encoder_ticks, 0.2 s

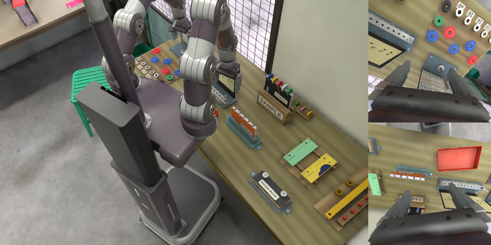R joints -11 9 15 131 0 24 11, 323 -136 268, 0 0 -100, 0 100 0, 94. L joints 9 49 9 82 0 40 -9, 527 266 188, 0 0 -100, 0 100 0, 94. Torso joints 815. Base. Camera -425 -610 1239, 41 42 -81, 60 -79 -11
1918,2154,2224,3538,2047,2325,2179,94,2154,2601,2154,2983,2048,2502,1941,94,815,0,0,2048

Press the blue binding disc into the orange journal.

1917,2152,2224,3539,2047,2325,2180,94,2155,2600,2155,2985,2048,2500,1941,94,815,0,0,2048
